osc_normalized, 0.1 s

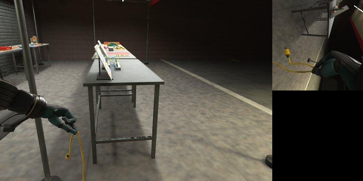R 424 -94 914, 68 -18 -71, 25 97 0, 0, tips 13 35 104, 15 44 106, 5 38 52. Base. Camera 595 -581 1203, 4 95 -31, 100 -3 2

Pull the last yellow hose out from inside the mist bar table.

[0.001, 0.002, 0.000, 0.000, 0.000, 0.000, 1.00, 0.000, 0.000, 0.000, 0.000, 0.000, 0.000, 0.000, 0.000, 0.000, 0.097, -0.004, 0.039]
